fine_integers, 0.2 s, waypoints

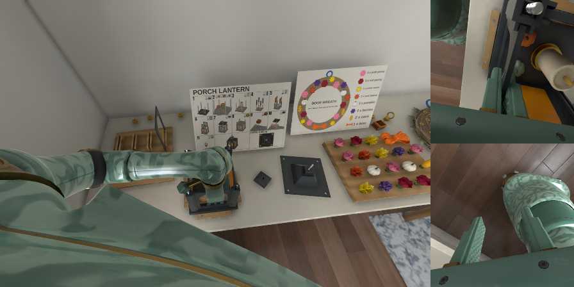R 123 -313 160, 1 -1 -100, -99 12 -1, 48. L 285 120 153, 0 0 -100, 86 51 0, 4. Base. Head 24 55. Camera 92 29 754, 52 23 -82, 40 -92 0
12275,-31289,15956,-20789,23522,-160,4816,28495,11952,15304,15539,27288,23,447,0,0,0,4127,9644

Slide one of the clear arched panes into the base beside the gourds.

12275,-31290,15960,-20787,23523,-164,4816,28517,11945,15274,15524,27293,22,1947,-4,12,-3,4133,9625
